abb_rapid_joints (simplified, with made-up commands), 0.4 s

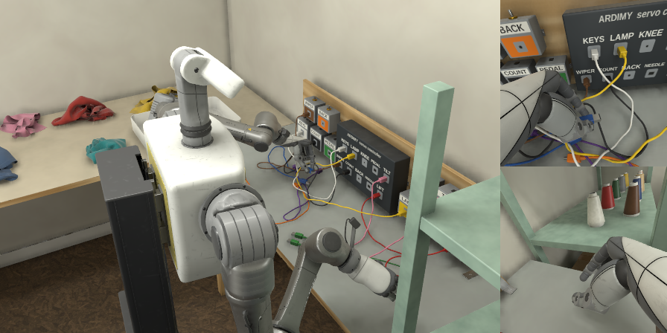R joints -1 5 -43 120 -50 -94 121, 502 -140 923, 68 18 -71, 26 -97 0, 12, tips 15 31 134, 17 71 135, 7 47 80, -11 43 71. L joints -3 76 -23 106 47 -28 68, 554 516 889, 17 -43 -89, -92 -38 1, 0, tips 17 -39 134, 17 -63 135, 7 -47 73, -11 -44 65. Torso joints 789. Base. Camera -159 -1010 1916, 26 81 -52, 94 -33 -4
T_ROB_R: MoveAbsJ [-0.6,5.2,-43.3,119.8,-50.0,-94.4,120.6], v10, fine, tool0;
T_ROB_R: g_MoveTo 11.9;
T_ROB_R: Set_thumb [15.3,30.6,134.4];
T_ROB_R: Set_index [16.6,70.6,135.4];
T_ROB_R: Set_middle [7.1,46.9,80.1];
T_ROB_R: Set_ring [-10.7,43.5,70.9];
T_ROB_L: MoveAbsJ [-2.9,75.6,-23.4,106.4,47.5,-27.6,68.3], v10, fine, tool0;
T_ROB_L: g_MoveTo 0.0;
T_ROB_L: Set_thumb [16.7,-39.3,134.1];
T_ROB_L: Set_index [17.4,-63.4,135.5];
T_ROB_L: Set_middle [6.8,-47.5,73.3];
T_ROB_L: Set_ring [-11.1,-43.6,64.6];
Set_torso [788.6];
Set_base [0.0,0.0,0.0];

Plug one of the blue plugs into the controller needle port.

T_ROB_R: MoveAbsJ [-0.5,5.2,-43.3,119.7,-50.0,-94.4,120.6], v10, fine, tool0;
T_ROB_R: g_MoveTo 12.0;
T_ROB_R: Set_thumb [15.3,30.2,133.6];
T_ROB_R: Set_index [16.6,70.2,136.0];
T_ROB_R: Set_middle [7.0,47.0,80.3];
T_ROB_R: Set_ring [-10.7,43.4,70.3];
T_ROB_L: MoveAbsJ [-7.0,65.7,-13.2,122.9,24.2,-55.9,94.6], v200, fine, tool0;
T_ROB_L: g_MoveTo 0.5;
T_ROB_L: Set_thumb [21.7,-77.5,115.1];
T_ROB_L: Set_index [24.8,-26.2,115.5];
T_ROB_L: Set_middle [6.8,-47.5,68.3];
T_ROB_L: Set_ring [-11.1,-45.2,60.6];
